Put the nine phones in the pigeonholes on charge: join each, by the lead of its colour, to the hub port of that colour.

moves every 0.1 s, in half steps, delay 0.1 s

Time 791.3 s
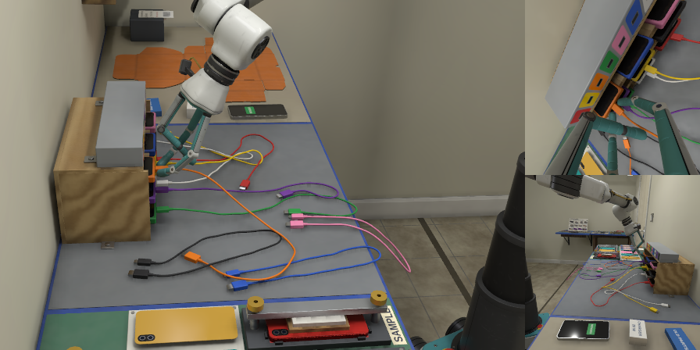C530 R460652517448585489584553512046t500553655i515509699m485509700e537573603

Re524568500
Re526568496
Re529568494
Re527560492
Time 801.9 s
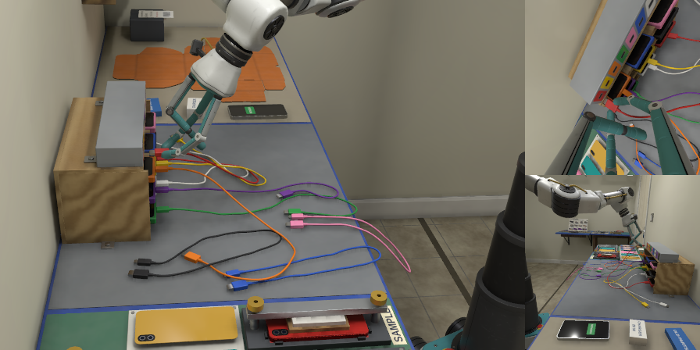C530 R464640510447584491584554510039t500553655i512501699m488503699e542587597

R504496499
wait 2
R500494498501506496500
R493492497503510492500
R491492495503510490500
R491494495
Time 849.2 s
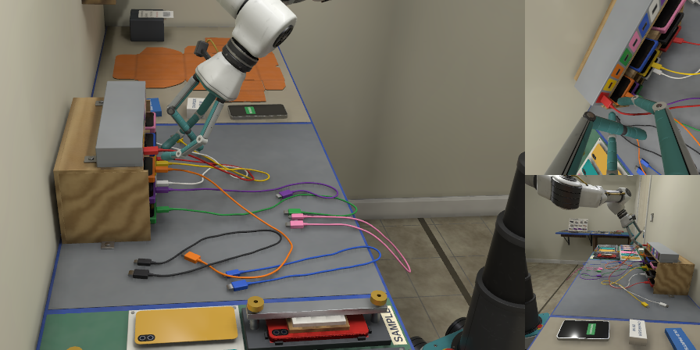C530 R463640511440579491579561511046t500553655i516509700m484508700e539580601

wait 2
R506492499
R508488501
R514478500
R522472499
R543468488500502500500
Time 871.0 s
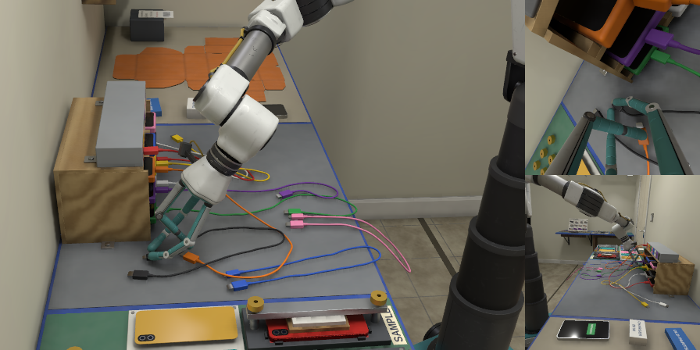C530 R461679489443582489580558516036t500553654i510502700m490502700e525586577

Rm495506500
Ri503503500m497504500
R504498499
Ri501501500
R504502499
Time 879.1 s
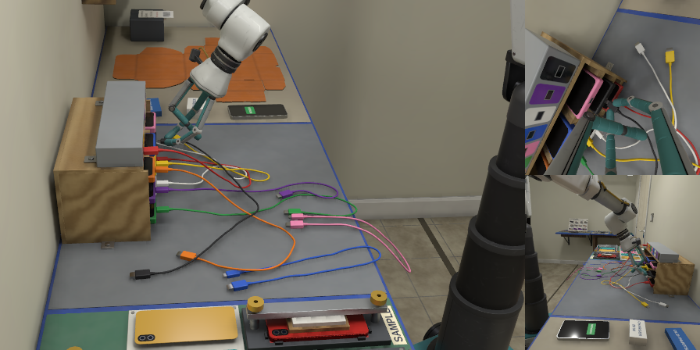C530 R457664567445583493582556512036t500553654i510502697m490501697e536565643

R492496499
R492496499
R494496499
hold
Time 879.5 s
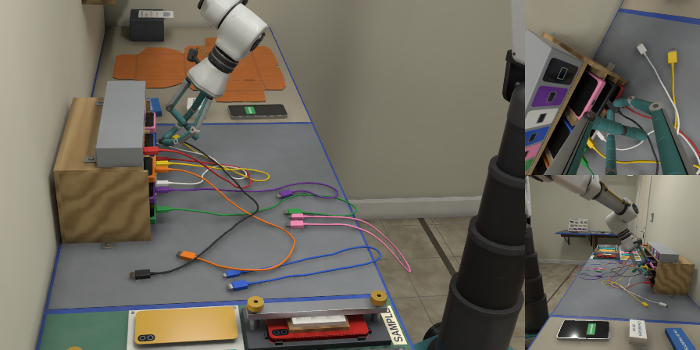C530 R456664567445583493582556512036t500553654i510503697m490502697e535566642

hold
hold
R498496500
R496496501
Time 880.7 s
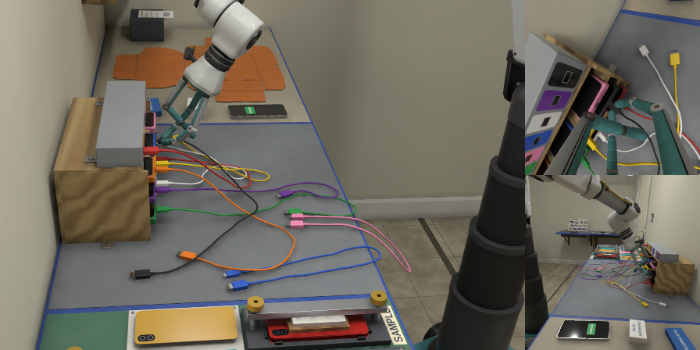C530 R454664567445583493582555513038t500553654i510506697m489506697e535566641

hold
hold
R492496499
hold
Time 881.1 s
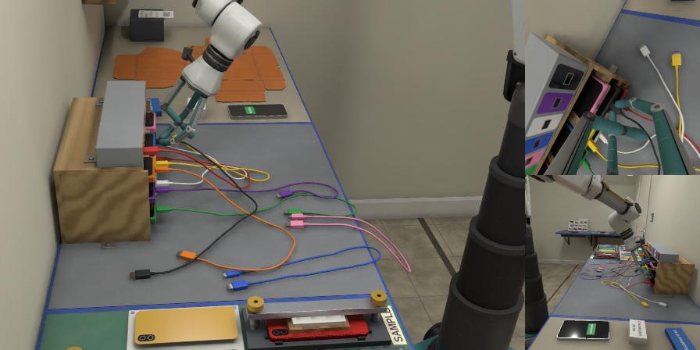C530 R453664567445583493582555513038t500553654i510506697m489506697e535566641

hold
Ri508504500m495503500
Ri513507499m491505500
R496498499m489505500
Ri504502500m495502500
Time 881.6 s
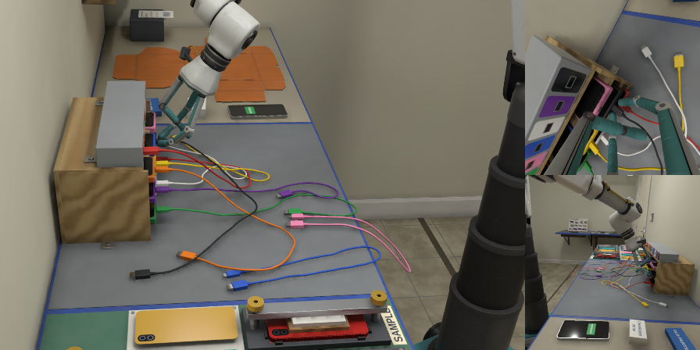C530 R452664567445583493582555512053t500553654i521513697m481511697e534566641

Ri496498502m502499501
Ri494496503m505497502
hold
hold
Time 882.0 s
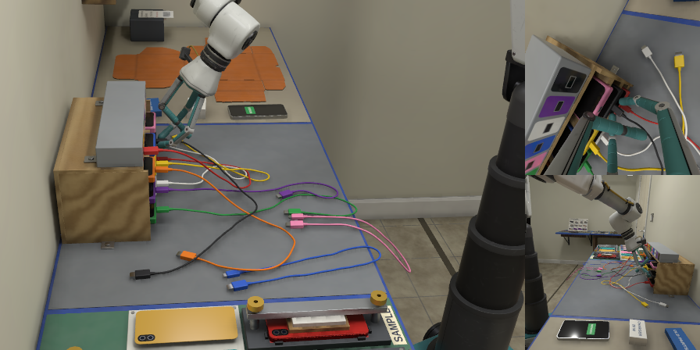C530 R452664567445583493582556512047t500553654i516510699m484509699e534566641

Ri499499500
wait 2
R506494499
R508488499
R514482498
R518474499
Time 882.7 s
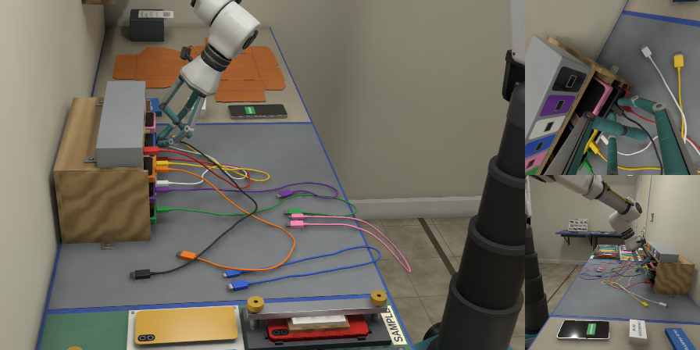C530 R452663567445583493582556512046t500553654i516509699m484509699e535566641

R530464500
R543452502
R561444499
R578442497
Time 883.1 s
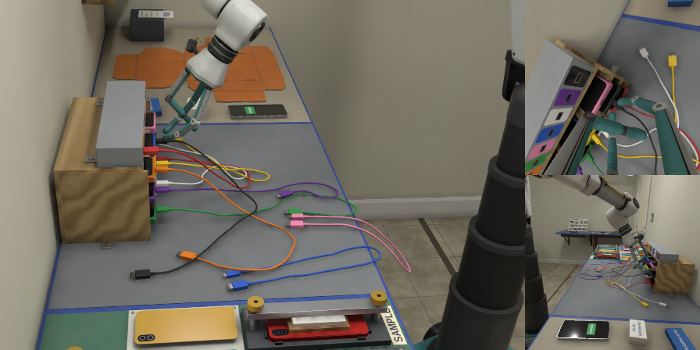C530 R457657567445583493582556512046t500553654i516509699m484509699e537563645

R600450489500500498500
R616462479e518482528
R629474471e513488520
R638484464e505494509
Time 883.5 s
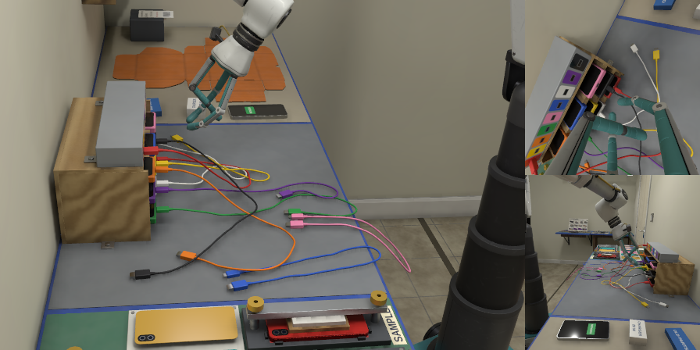C530 R470651565445583493582555512046t500553654i516509699m484509699e539561648

R640490461500500498500
R642494459
R641500455
R638508449500502498500
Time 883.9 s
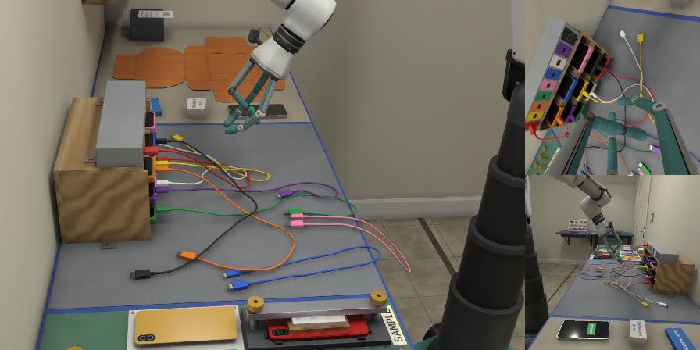C530 R491650559445584493583555512046t500553654i516509699m484509699e539561649

R635520442499504496500
R628528437499504494500e467554428
R625536431501506494500e461562413
R621542430501506494500
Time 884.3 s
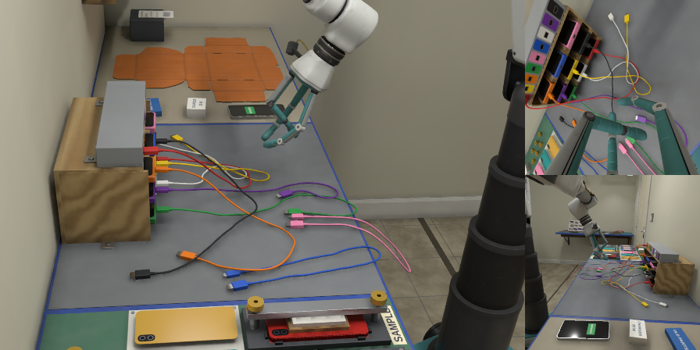C530 R511653550447585493584553511046t500553654i516509699m484509699e535567641

R617546430501506494500
R610550433
R593552444501504496500
R574554455
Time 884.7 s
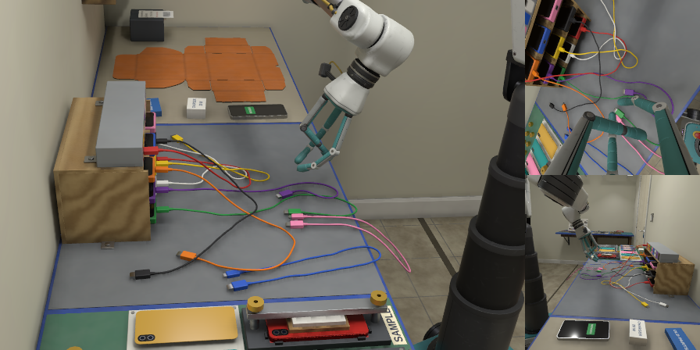C530 R528660540449586495586551508046t500553654i516509699m484509699e530579625

R552550466
R537544474
R526534484
R517524489
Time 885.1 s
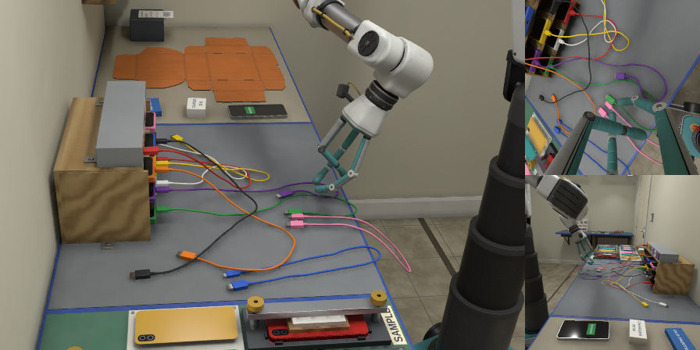C530 R535668535450587496586550508046t500553654i516509699m484509699e530588615

R511514492
R507508495
hold
hold
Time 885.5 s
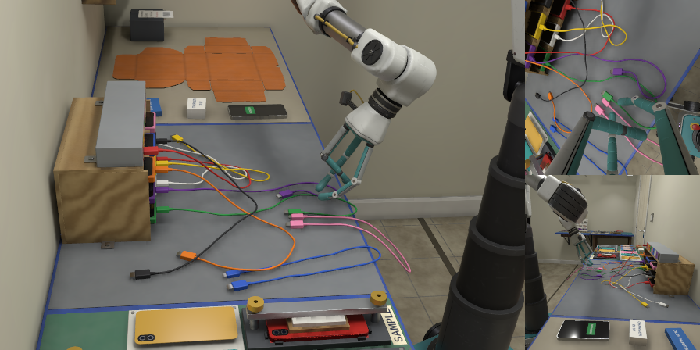C530 R537671534450587496586550508046t500553654i516509699m484509699e531591613

hold
hold
R496510499e497492507
R490522497
R484534498
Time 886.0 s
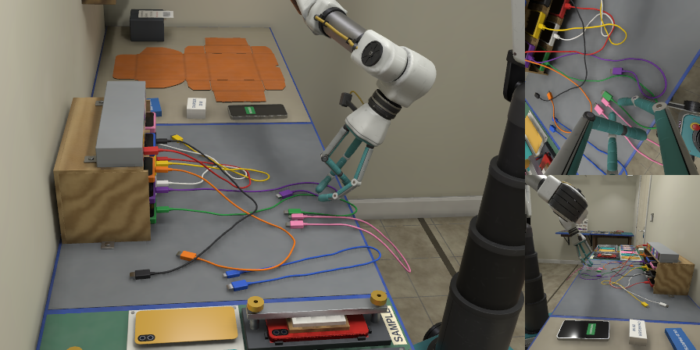C530 R537672533450587496586550508046t500553654i516509699m484509699e531591613

R481542497
R486542498
R492538499
R498530498
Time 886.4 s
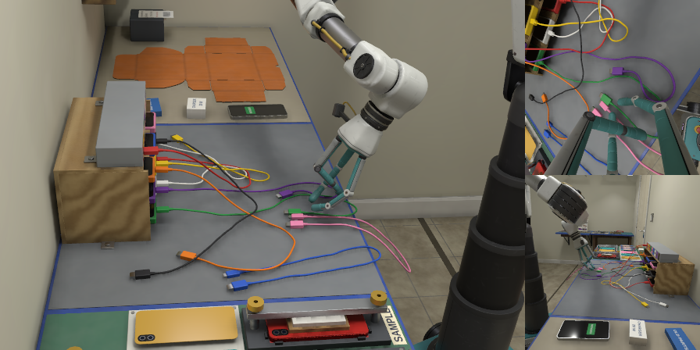C530 R534678533450587496586550508046t500553654i516509699m484509699e531592613

R500522500
R496514501
R490506503
R485502506
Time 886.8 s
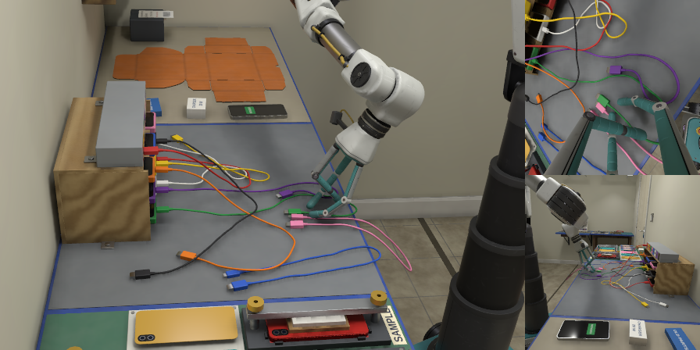C530 R533681533450587496586550508045t500553654i515508699m484508699e532593614

R479502511i500501501m501501501
R478502517i501502502m501502502
R480502527i503502503m501503503
R483502533i506503503m501504502
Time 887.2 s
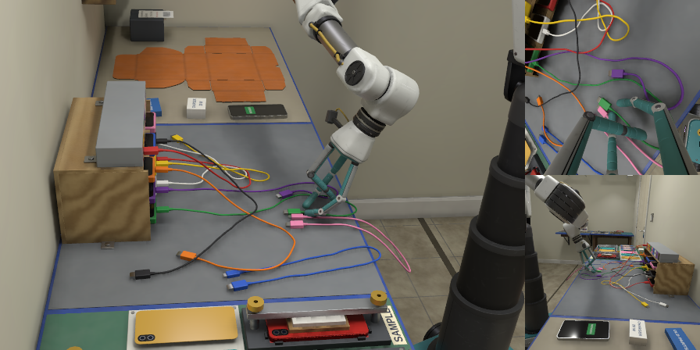C530 R530681535450587495586550508044t500553654i513509700m484508700e532591616

R485504539i509503502m502505501
R487504536
R492504531
R497500523
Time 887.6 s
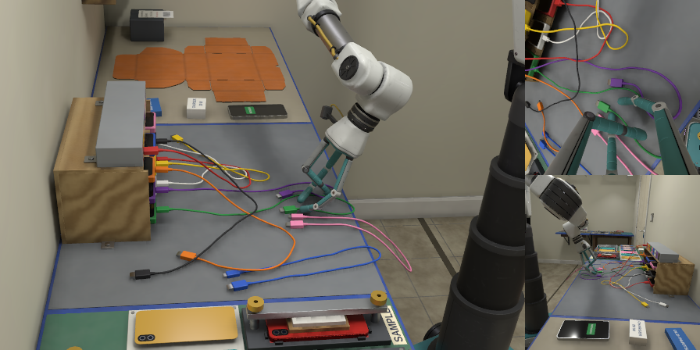C530 R528681539450587495586550508048t500553654i517509700m482509701e533589621

R502492512
R507482503e494490501
R513472494500502502500i495500498m504499497e493492491
R519468479501504506500i492498497
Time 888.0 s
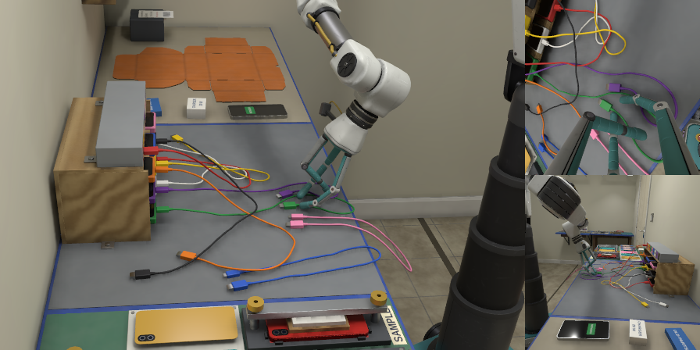C530 R528680541450587496586550508050t500553654i521511701m485512701e533588623

R527468466499508508500i495498499m499497499
R528472457499510510500i500499500m498500501
R528476455499510510500
R524482460499508510500i501500500e496522442
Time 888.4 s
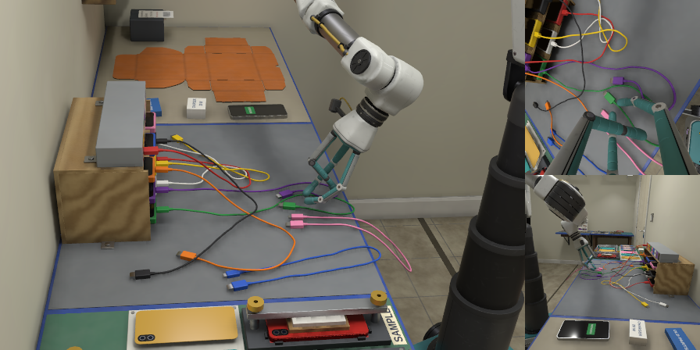C530 R531676536447585497585553504045t500553654i514509699m485509699e532590617

R522486469499506508500e492510447
R517490475501504506500e489500455
R512492482501504504500e487494466
R508494489e488488475
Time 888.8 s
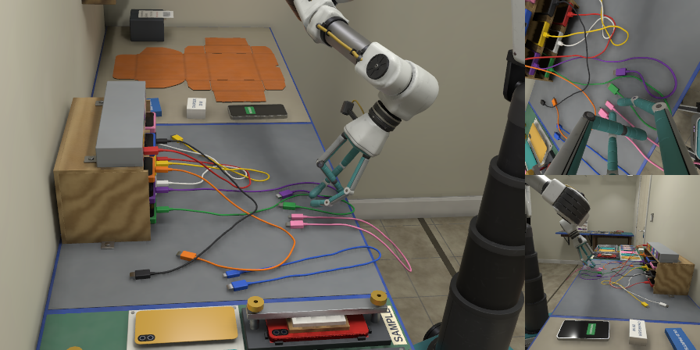C530 R534673531443582499582557502045t500553654i515509699m485509699e530593606

R505496493500502502500e487486482
R504496497e491486491
hold
hold
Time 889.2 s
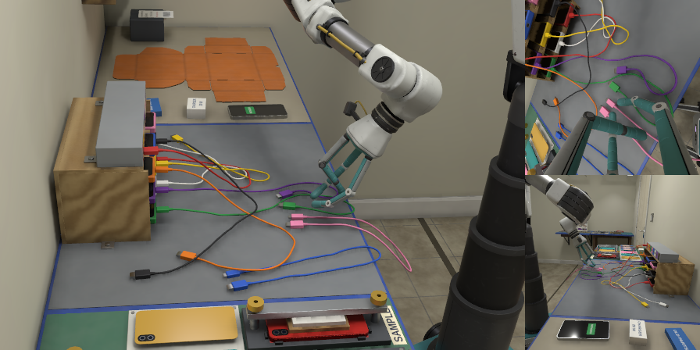C530 R534673531443582499582557501045t500553654i515509699m485509699e529591603

hold
hold
R491506493e492486497
R478512487e486476488
R467522483e486476486
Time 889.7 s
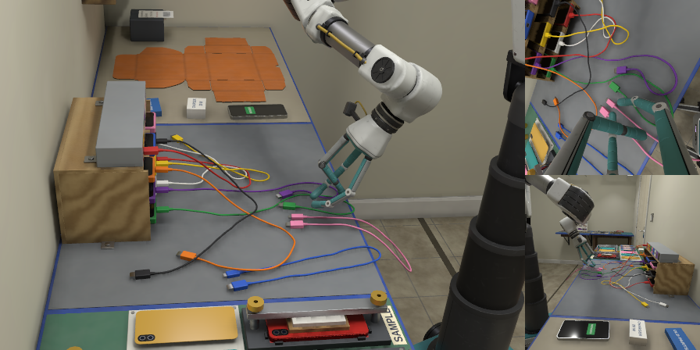C530 R533674530443582499582557501045t500553654i515509699m485509699e528590602

R463528481
R470530486
R483528494
R494522503
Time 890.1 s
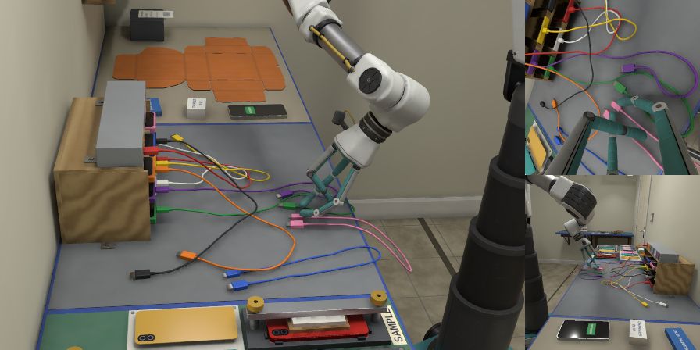C530 R528678528443582500582557501045t500553654i515509699m485509699e527588601

R499516508
R501512508
R503510506
R502512502
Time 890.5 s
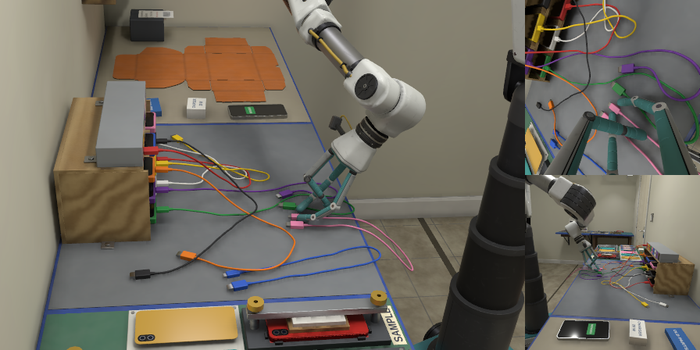C530 R527680529443582499582557501045t500553654i515509699m485508699e527589601

R502512500m499502501
R502510500
R500510500i501503502m499504502
R500510500i501506502m498507502
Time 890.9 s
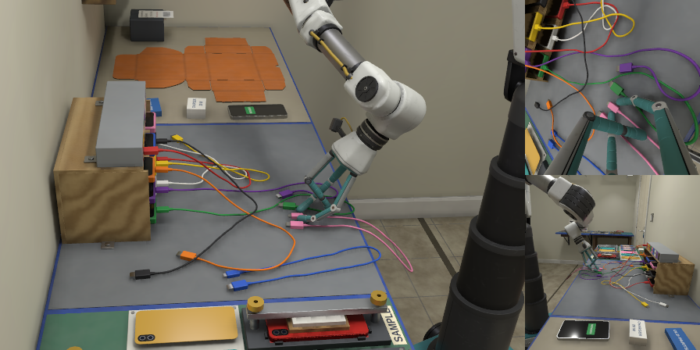C530 R528682529443582499582557501043t500553654i515506699m485506699e528590602

Ri501509503m497510503
Ri501512503m497513503
R498510500i501514504m496516504
Ri502517504m495518504
hold
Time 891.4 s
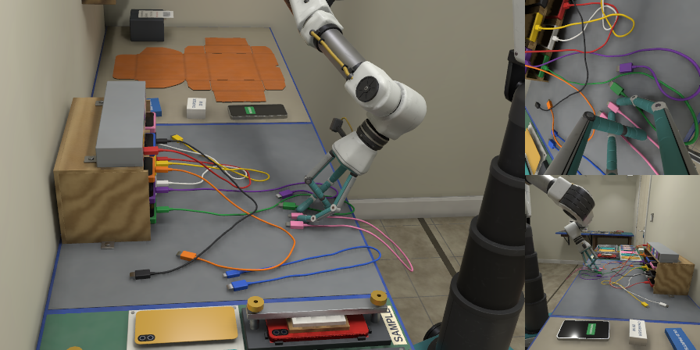C530 R528681529442582499582558501044t500553654i515507699m485507699e528590602

hold
Ri488493498m512493498
Ri478488491m522487491
Ri478489491
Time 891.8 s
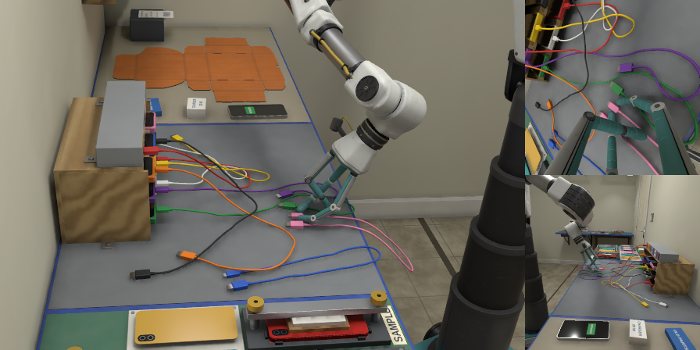C530 R528682529443582499582557501036t500553654i510502698m489501698e528590602

Ri485497494m516498494
Ri484499495m516501495
Ri484498495
Ri483497494
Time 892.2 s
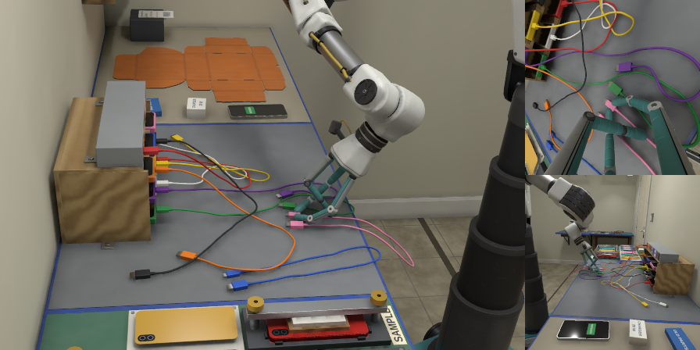C530 R528683529443582499582557501036t500553654i510499697m490499697e528590602

hold
hold
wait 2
R500492498
R500484498
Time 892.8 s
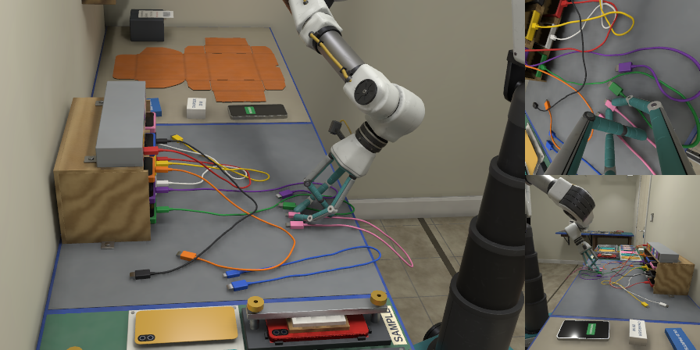C530 R528683529443582499582557501036t500553654i510499697m490499697e528590602

R498472498
R496460499
R492446501500502502500
R484434504500506500500e484462514
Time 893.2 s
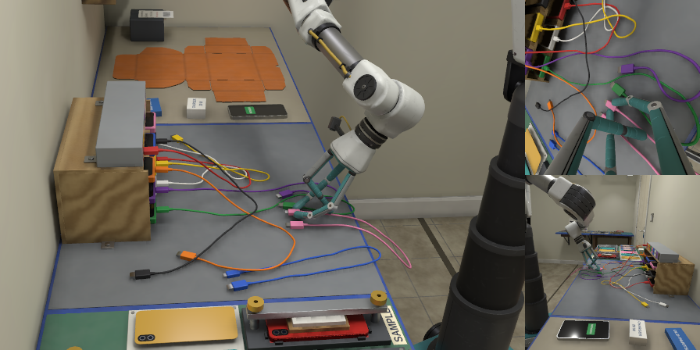C530 R527679529443582499582557501036t500553654i510499697m490501698e527588603

R473422512500510500500
R459414522500514500500
R448412530500516500500
R436410536500518502500
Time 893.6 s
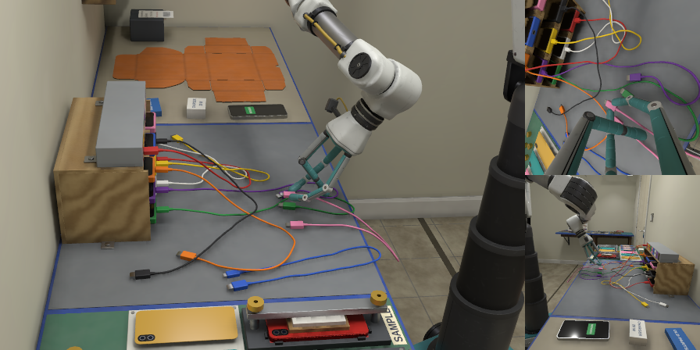C530 R522668531443582502582557497036t500553654i510499697m490501698e525581606

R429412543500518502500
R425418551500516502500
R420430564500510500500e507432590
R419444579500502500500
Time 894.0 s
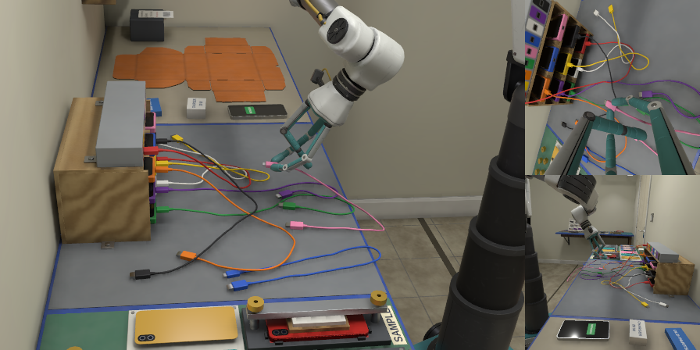C530 R512656538443582507581558490036t500553654i510499697m490501698e524573616

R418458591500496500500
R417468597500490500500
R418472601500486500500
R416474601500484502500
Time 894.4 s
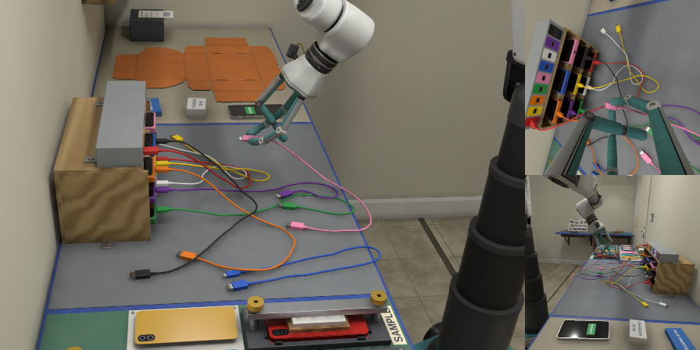C530 R499650552443582506582557491036t500553654i508495696m491506698e530563634

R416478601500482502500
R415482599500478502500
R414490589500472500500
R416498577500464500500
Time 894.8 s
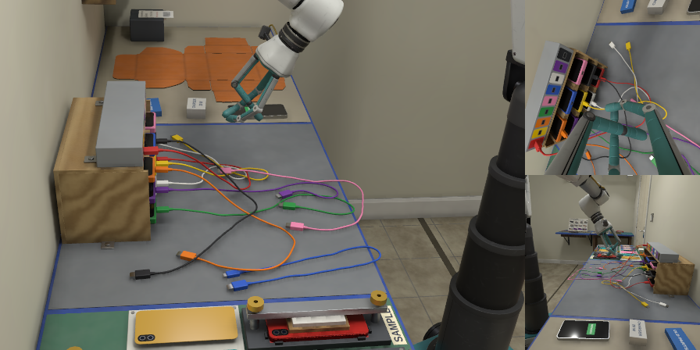C530 R486647566443582501582557499031t500553654i496493691m500504695e540556651

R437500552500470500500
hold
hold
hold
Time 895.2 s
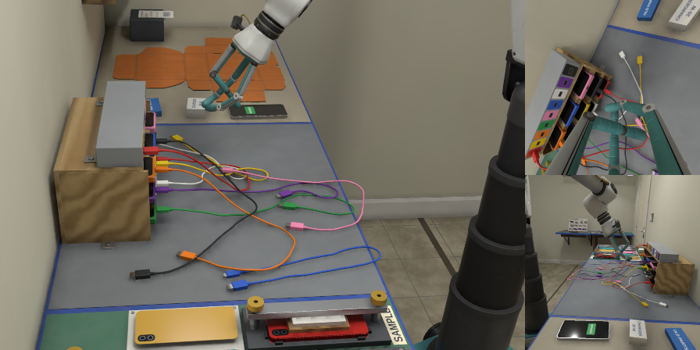C530 R477647574444582493582557510031t500553654i496493691m500504695e546554657

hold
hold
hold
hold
